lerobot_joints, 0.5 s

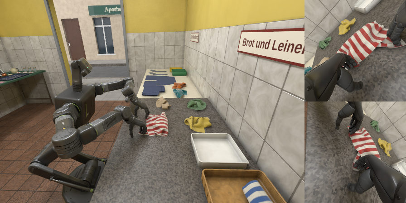R joints 113 64 -97 120 -92 59 -164, 469 -198 17, -5 -5 -100, 74 67 -7, 56, tips 15 11 124, 21 82 125, 4 82 125, -12 83 122, -27 85 109. L joints 105 21 -85 109 64 -91 82, 492 0 33, -7 1 -100, -99 8 7, 56, tips 15 -12 124, 21 -82 126, 4 -82 125, -12 -83 122, -28 -85 109. Torso joints 170. Base. Camera 564 -1005 604, 1 91 -41, 100 -3 -3
{"right_j1.pos": 113.0, "right_j2.pos": 63.5, "right_j3.pos": -96.9, "right_j4.pos": 119.6, "right_j5.pos": -92.0, "right_j6.pos": 58.9, "right_j7.pos": -163.9, "right_grip.pos": 58, "right_thumb_x.pos": 15.1, "right_thumb_y.pos": 11.3, "right_thumb_z.pos": 124.2, "right_index_x.pos": 21.2, "right_index_y.pos": 82.3, "right_index_z.pos": 125.3, "right_middle_x.pos": 4.2, "right_middle_y.pos": 82.1, "right_middle_z.pos": 125.2, "right_ring_x.pos": -12.4, "right_ring_y.pos": 83.4, "right_ring_z.pos": 121.8, "right_little_x.pos": -27.5, "right_little_y.pos": 84.8, "right_little_z.pos": 108.9, "left_j1.pos": 105.3, "left_j2.pos": 21.2, "left_j3.pos": -84.8, "left_j4.pos": 109.1, "left_j5.pos": 63.8, "left_j6.pos": -91.0, "left_j7.pos": 81.8, "left_grip.pos": 58, "left_thumb_x.pos": 15.0, "left_thumb_y.pos": -11.5, "left_thumb_z.pos": 124.3, "left_index_x.pos": 21.0, "left_index_y.pos": -82.2, "left_index_z.pos": 125.5, "left_middle_x.pos": 4.2, "left_middle_y.pos": -82.0, "left_middle_z.pos": 125.2, "left_ring_x.pos": -12.3, "left_ring_y.pos": -82.7, "left_ring_z.pos": 121.6, "left_little_x.pos": -27.6, "left_little_y.pos": -84.9, "left_little_z.pos": 109.5, "t1.pos": 169.7, "forward.pos": 0.0, "left.pos": 0.0, "turn_left.pos": 0.0}

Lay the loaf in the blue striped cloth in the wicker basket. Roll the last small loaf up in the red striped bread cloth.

{"right_j1.pos": 112.9, "right_j2.pos": 63.4, "right_j3.pos": -97.1, "right_j4.pos": 119.4, "right_j5.pos": -91.9, "right_j6.pos": 59.2, "right_j7.pos": -164.0, "right_grip.pos": 59, "right_thumb_x.pos": 15.2, "right_thumb_y.pos": 11.1, "right_thumb_z.pos": 124.2, "right_index_x.pos": 21.1, "right_index_y.pos": 82.2, "right_index_z.pos": 125.3, "right_middle_x.pos": 4.1, "right_middle_y.pos": 82.9, "right_middle_z.pos": 125.7, "right_ring_x.pos": -12.4, "right_ring_y.pos": 83.2, "right_ring_z.pos": 121.8, "right_little_x.pos": -27.6, "right_little_y.pos": 84.8, "right_little_z.pos": 108.9, "left_j1.pos": 104.3, "left_j2.pos": 21.4, "left_j3.pos": -85.3, "left_j4.pos": 109.6, "left_j5.pos": 62.7, "left_j6.pos": -90.4, "left_j7.pos": 82.3, "left_grip.pos": 58, "left_thumb_x.pos": 15.0, "left_thumb_y.pos": -11.1, "left_thumb_z.pos": 124.3, "left_index_x.pos": 20.9, "left_index_y.pos": -82.7, "left_index_z.pos": 125.5, "left_middle_x.pos": 4.2, "left_middle_y.pos": -82.0, "left_middle_z.pos": 125.2, "left_ring_x.pos": -12.2, "left_ring_y.pos": -83.3, "left_ring_z.pos": 121.6, "left_little_x.pos": -27.2, "left_little_y.pos": -84.1, "left_little_z.pos": 109.5, "t1.pos": 169.5, "forward.pos": 0.0, "left.pos": -0.1, "turn_left.pos": 0.0}
